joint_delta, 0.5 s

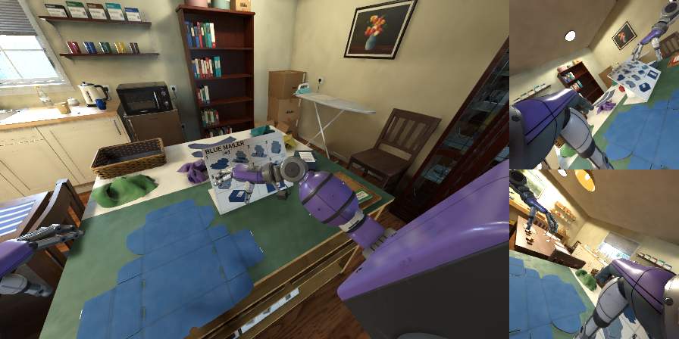R joints 24 42 -3 108 78 -52 -31, 499 -212 223, 37 33 -87, 65 58 50, 96, tips 15 -12 123, 21 106 124, 4 106 125, -13 107 122. L joints 25 44 -5 108 78 -50 -30, 500 209 225, 37 -34 -86, -64 58 -50, 96, tips 15 12 123, 21 -106 124, 4 -106 125, -12 -107 122. Torso joints 516. Base. Head -33 35. Camera 105 -47 609, 69 -44 -57, -54 -84 0

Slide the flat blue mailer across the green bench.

R499501501501501500500500t500500500i500500500m500500500r500500500 L498500501503499501501500 B524536461
